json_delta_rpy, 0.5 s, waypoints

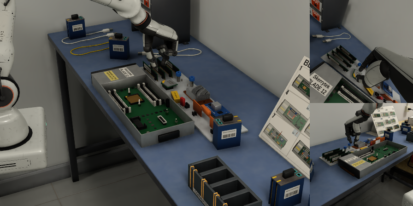R 622 214 990, 0 1 -100, 93 36 0, 4, tips 22 48 176, 22 85 178, 9 62 106, -14 57 93, -30 55 85. Base. Camera 286 -1494 1805, 16 86 -49, 98 -19 -2

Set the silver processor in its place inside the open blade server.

{"arm": {"position": {"x": 0.4, "y": 0.0, "z": -4.8}, "rotation": {"roll": -0.2, "pitch": -0.4, "yaw": 0.0}, "grip": 0.07, "thumb": {"thumb_x": 0.1, "thumb_y": -3.9, "thumb_z": 0.0}, "index": {"index_x": -1.0, "index_y": 4.0, "index_z": 0.0}, "middle": {"middle_x": -0.1, "middle_y": -0.2, "middle_z": -0.2}, "ring": {"ring_x": -0.2, "ring_y": 0.0, "ring_z": 0.1}, "little": {"little_x": 0.4, "little_y": 0.0, "little_z": 0.1}}}
